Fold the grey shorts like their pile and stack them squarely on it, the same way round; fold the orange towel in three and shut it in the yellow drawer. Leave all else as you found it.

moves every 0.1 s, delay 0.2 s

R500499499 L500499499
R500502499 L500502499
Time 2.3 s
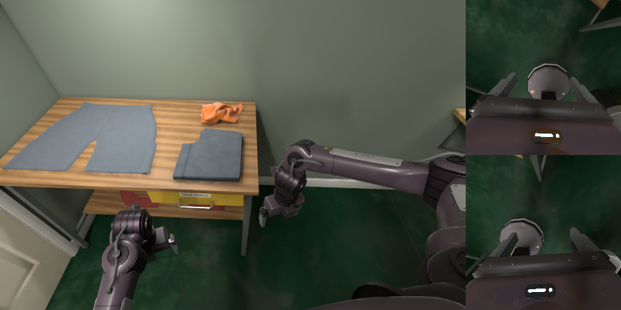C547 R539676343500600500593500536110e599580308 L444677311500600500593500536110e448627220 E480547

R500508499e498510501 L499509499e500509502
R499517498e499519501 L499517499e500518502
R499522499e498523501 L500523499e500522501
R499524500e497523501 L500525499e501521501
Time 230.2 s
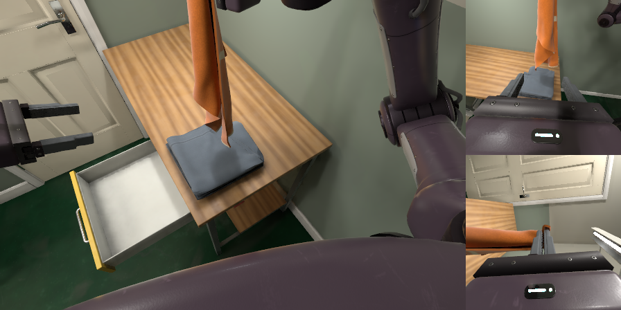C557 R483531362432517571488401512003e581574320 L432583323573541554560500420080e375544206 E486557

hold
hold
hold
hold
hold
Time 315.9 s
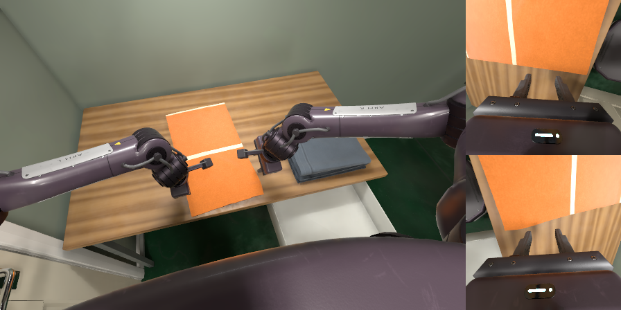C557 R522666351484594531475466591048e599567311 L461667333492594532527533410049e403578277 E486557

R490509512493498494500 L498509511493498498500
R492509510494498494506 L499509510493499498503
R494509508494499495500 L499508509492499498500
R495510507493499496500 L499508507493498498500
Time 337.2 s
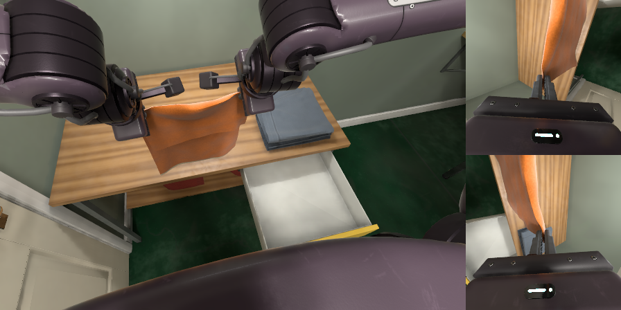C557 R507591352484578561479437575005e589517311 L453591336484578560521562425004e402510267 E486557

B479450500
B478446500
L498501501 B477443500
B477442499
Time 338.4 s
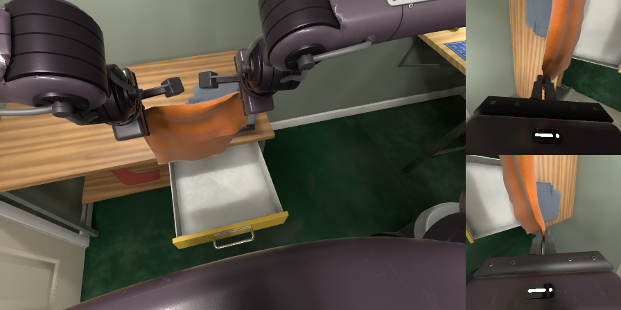C557 R506591353483578561480437575005e587517313 L451591337483578561521563425004e400510268 E486557

B494485500
B498493500
hold
hold
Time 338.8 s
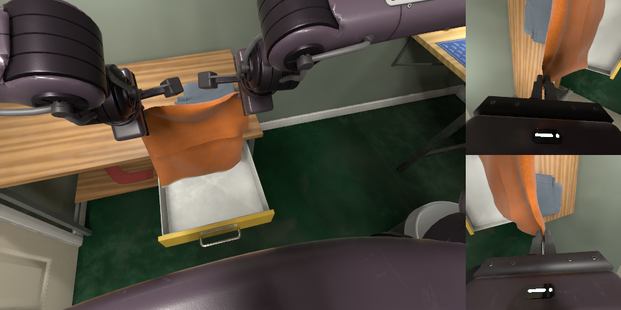C557 R505591353483578561480437575005e586517313 L451591337483578560521563425004e399510268 E486557

hold
hold
hold
R502499498 L502499498
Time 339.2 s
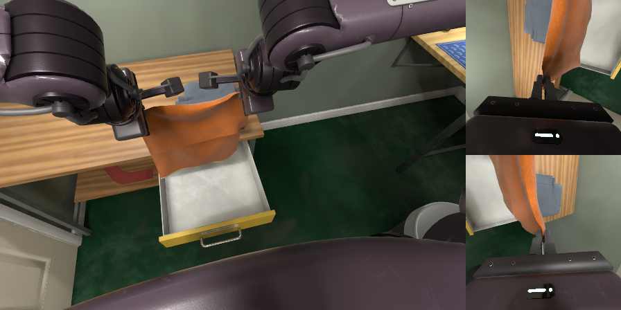C557 R506591352483578561480437575005e589517312 L452591337483578560521563425004e402510268 E486557

hold
hold
hold
hold
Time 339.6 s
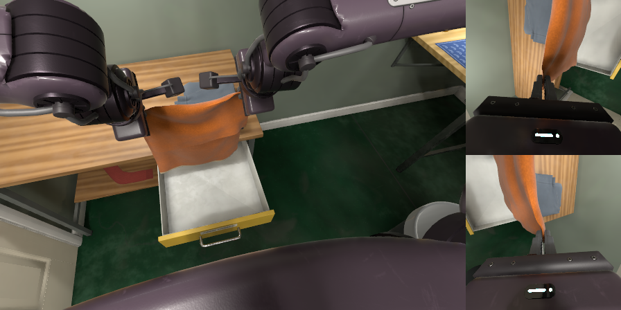C557 R506591352483578561480437575005e588517312 L452591337483578560521563425004e401510268 E486557

hold
hold
hold
hold
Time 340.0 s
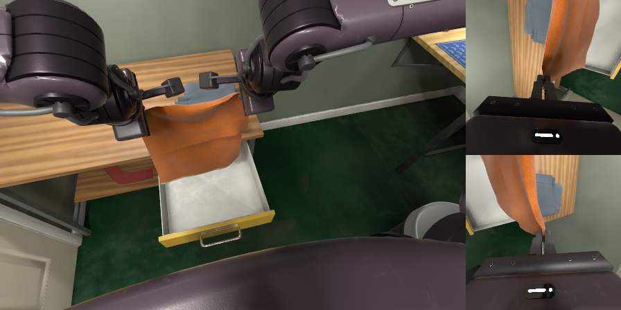C557 R506591352483578561480437575005e588517312 L452591337483578560521563425004e401510268 E486557

hold
hold
hold
hold
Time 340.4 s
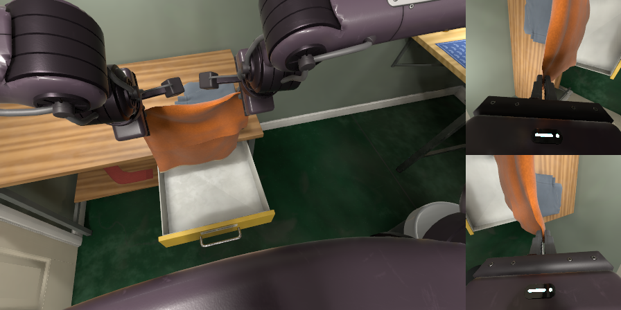C557 R506591352483578561480437575005e588517312 L452591337483578560521563425004e401510268 E486557

hold
hold
hold
hold
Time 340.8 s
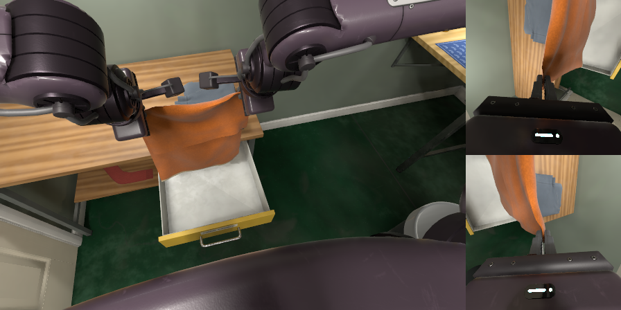C557 R506591352483578561480437575005e588517312 L452591337483578560521563425004e401510268 E486557

hold
hold
hold
hold
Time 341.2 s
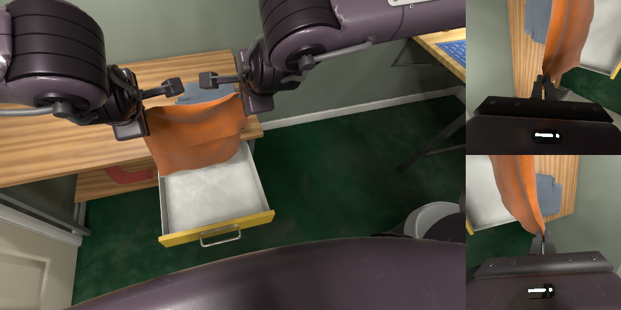C557 R506591352483578561480437575005e588517312 L452591337483578560521563425004e401510268 E486557

hold
hold
hold
hold
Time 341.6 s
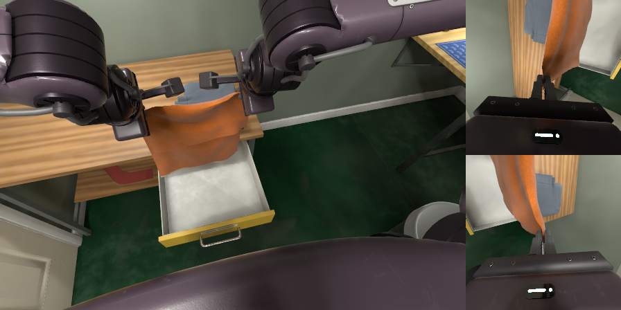C557 R506591352483578561480437575005e588517312 L452591337483578560521563425004e401510268 E486557

hold
hold
hold
hold
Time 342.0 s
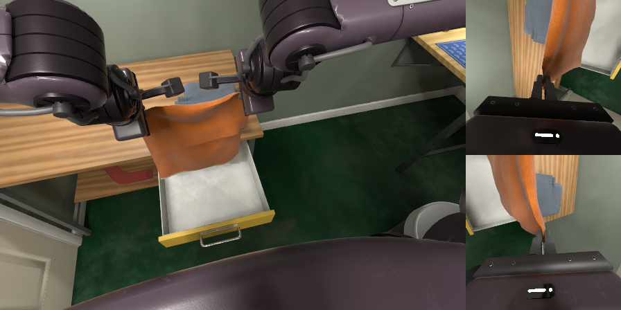C557 R506591352483578561480437575005e588517312 L452591337483578560521563425004e401510268 E486557

hold
hold
hold
hold
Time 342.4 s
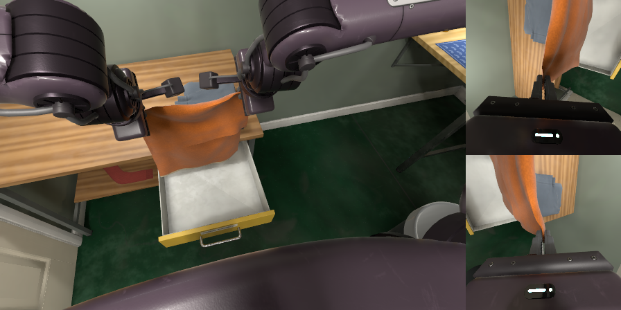C557 R506591352483578561480437575005e588517312 L452591337483578560521563425004e401510268 E486557

hold
hold
hold
hold
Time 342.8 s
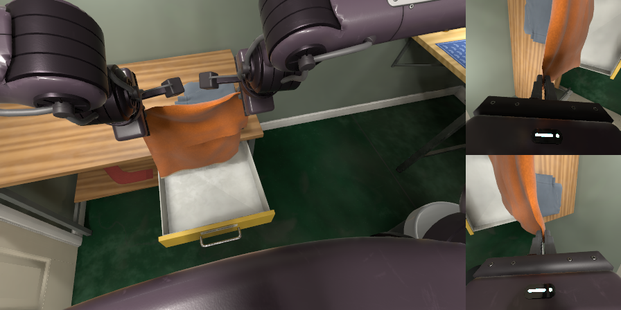C557 R506591352483578561480437575005e588517312 L452591337483578560521563425004e401510268 E486557

hold
R503513488 L503513488
R507526477 L507526478
R509531474500501500500 L508530476500501500500
R508529476 L508529478
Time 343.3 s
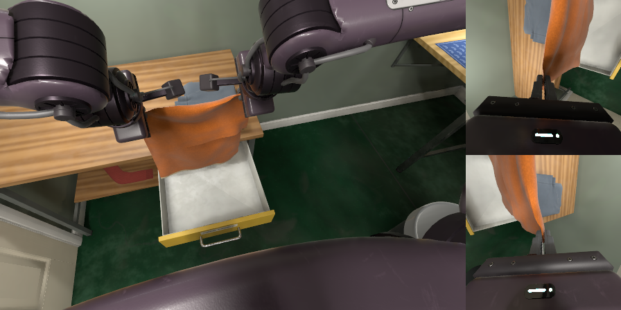C557 R507593351483578561480437575005e588518313 L452594335483578560521563425004e401511269 E486557

R507529477499500500500e492508508 L507529479499501500500e511509514
R507528479 L506528480
R506527481 L506527482
R505527482499501499500 L506527484
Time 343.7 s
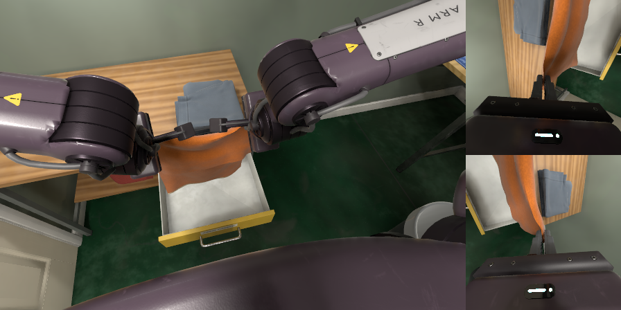C557 R510607340484578560480438576005e586522316 L456607326484578560520562424004e405515275 E486557

R504525485 L505525486499501500500
R504525487 L503525487
R503524488 L502524489
R502523490e491513507 L503523491500501500500e508515510
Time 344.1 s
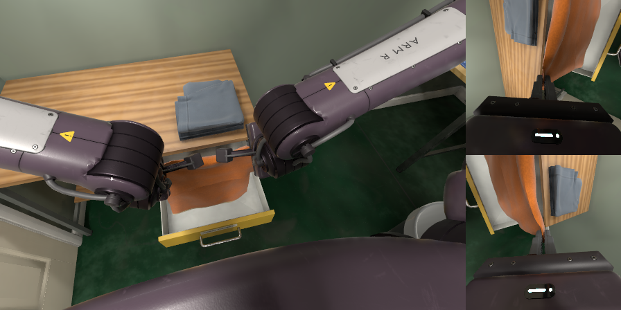C557 R513619333485579559480439576005e581527320 L458619319484579559520561423004e410521283 E486557

R502522493499501500500 L502522494e506514508
R501522495 L501522496e504515507
R500522497e504522503 L500522497499500500500e501516505
R499521499500500500500e511526501 L500522498e499514503
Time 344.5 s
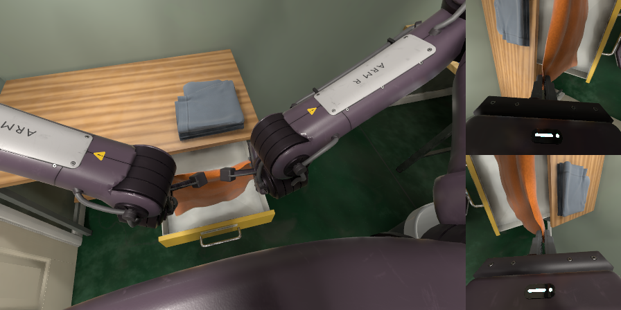C557 R514630330485579559481439577005e577533323 L459630316485579559519561423004e414527288 E486557

R500520500499500500500e510520500 L500521499499500499500
R500519500499500500500e510518498 L500520500
R499517500499500500500e511518497 L500517500499500500500
R499514500499500500500e508513498 L500514501e492514498
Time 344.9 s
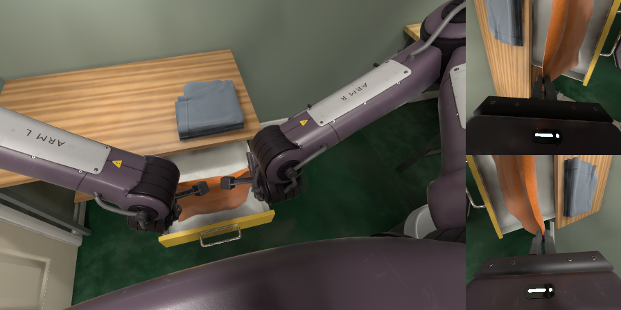C557 R515640330486580558481440578005e579543324 L459640316485580558519560422004e415534290 E486557

R498510503499500500500 L499510504499501500500e487514496
R497507507 L498508506e486511493
R496505511e506504498 L497505510e485512493
R496505514e510509496 L496504514500500499500e483511492
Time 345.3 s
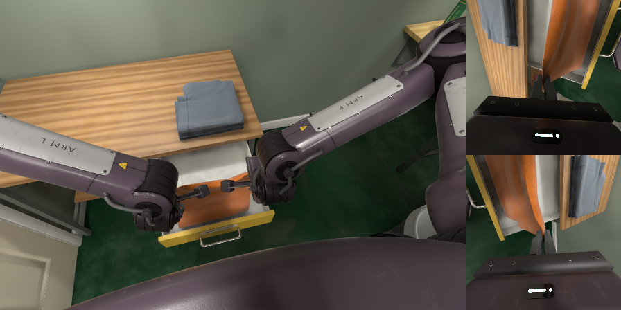C557 R514647331486581556480442579005e581549323 L459647317486581556519558421004e413541290 E486557

R496504516499500500500e506505497 L496504517
R495504517 L496504517499500500500
R495504518 L496505517e494506497
R495505517499500500500 L496505518e491512493
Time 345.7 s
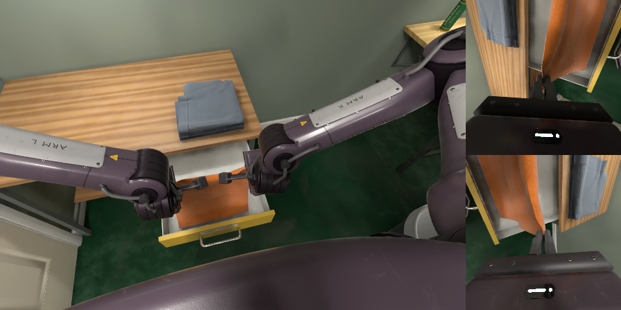C557 R513650337486582556480443580005e584551322 L458650324486582556519558421004e407545287 E486557

R495506516 L495507516499500499500
R495507516499500500500 L495508515
R496509516 L496508516499500500500
R496510516499500500500 L496509516499500500500
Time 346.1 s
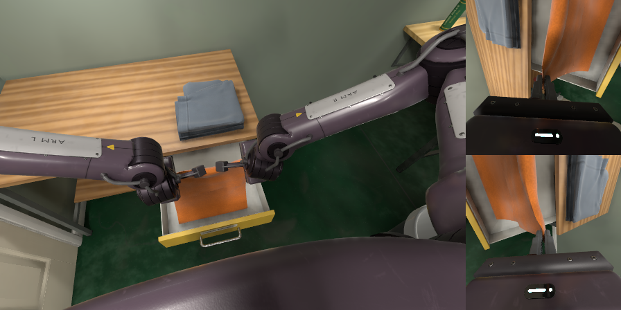C557 R510653346486583555480444580005e583551323 L456653332486583554520556420004e405548285 E486557

R496510516499500500500 L496510517499500500500
R496510516499500500500 L497511516499500499500e501511500
R496511516499500500500 L496511516499500499500e500515498
R496511516499500499500 L495511516499500500500e500514500
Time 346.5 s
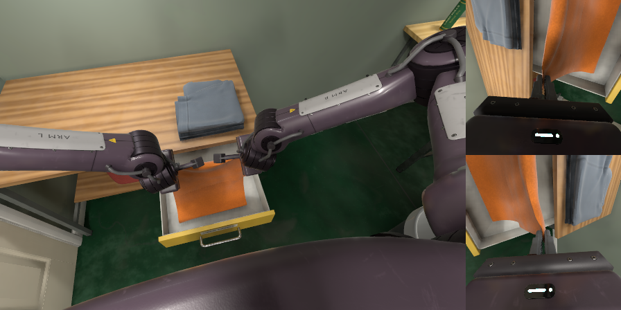C557 R509657352487584553480445581005e580553323 L454657339486584553520555419004e406550286 E486557

R496510516499500499500 L496511516499501500500e504510502
R496510515499500500500 L496511515499501500500e506506504
R496511514498500500500 L496510514499500499500e507505504
R497511514 L497510514
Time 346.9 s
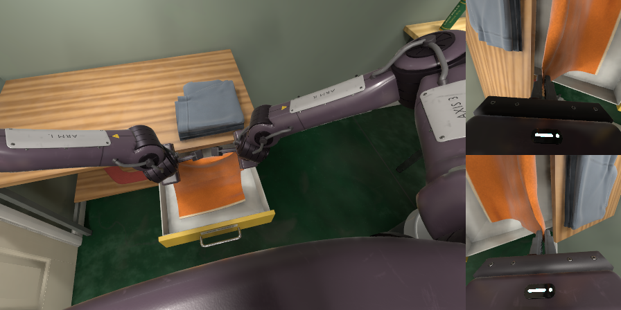C557 R507663361488585552479447582005e576556324 L452663348487585551520553418004e406556286 E486557

R496509515e487504503 L497510515499500500500
R496510514499500500500 L496510514
R496510514 L496510513499500500500
R497510513499500500500 L496510513499500500500
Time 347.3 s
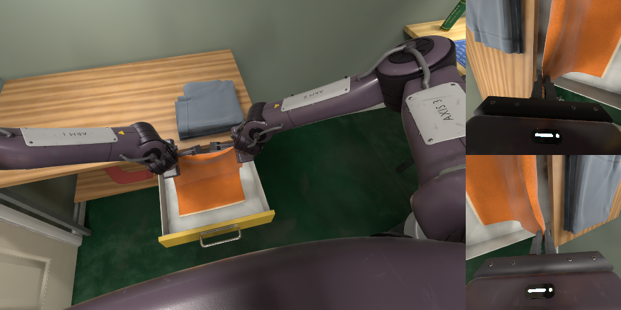C557 R505667367488586550479448583005e572558325 L450667354487585550520552417004e410558288 E486557

R497510513499500500500 L497510513499500499500
R497511513 L497510513499500499500
R496510513499500500500 L496510513499500500500e508516500
R497510513 L497511512499500500500e510518500
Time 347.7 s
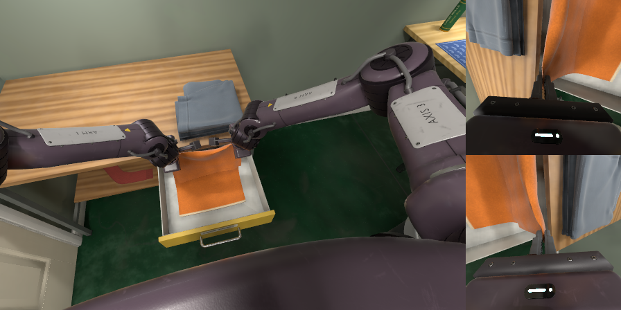C557 R503673375488587549479450584005e567561326 L448673361488586549521550416004e413562289 E486557

R497510512499500500500 L496511512499500500500
R497509511 L497509512
R499505506499500500500 L498505506499500500500
hold
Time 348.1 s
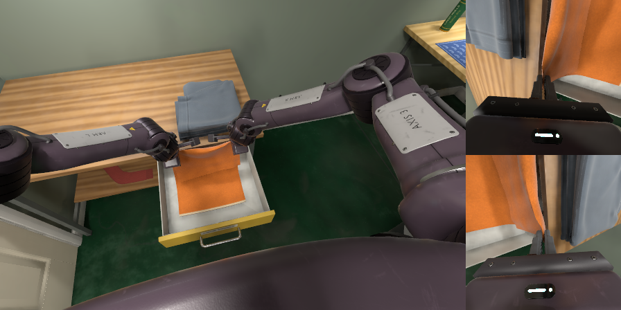C557 R502678381488587547479451585005e562566325 L447678367488587547521549415004e418568289 E486557

R500499498
hold
hold
hold
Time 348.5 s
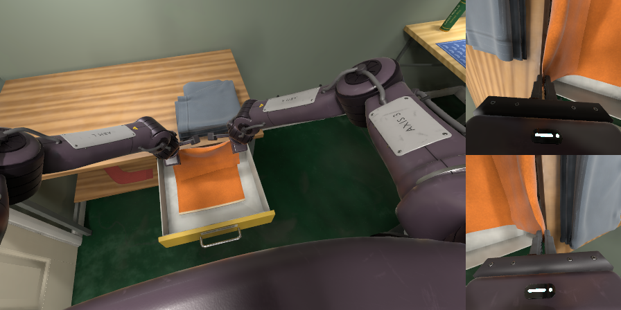C557 R501680383488588547479452585005e560567325 L446680369488588547521548415004e419570289 E486557

L499499500
R500499499 L499500500
R500499499
R500499499
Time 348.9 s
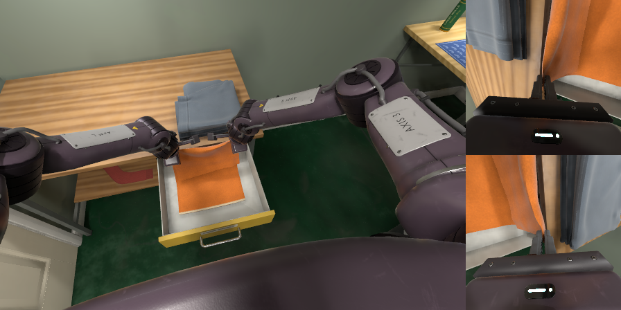C557 R501680383488588547479452585005e560567325 L446680369488588547521548415004e419570290 E486557

hold
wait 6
R499493500499501499500 L499492500499500499500
R498487501 L497486501
R497485501498500499500 L497486501498500499500
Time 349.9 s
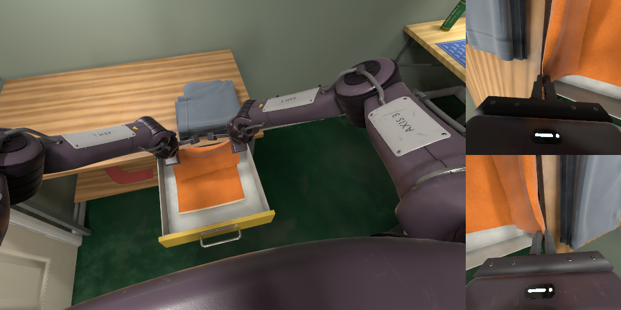C557 R501680383488588547479452585005e560567325 L446680370488588547521548415004e420570290 E486557

R498487500 L498488499
R498490500498500500500 L498490499498500500500
R499493499498500499500 L498492499
R498494499498500499500 L499494499498500499500
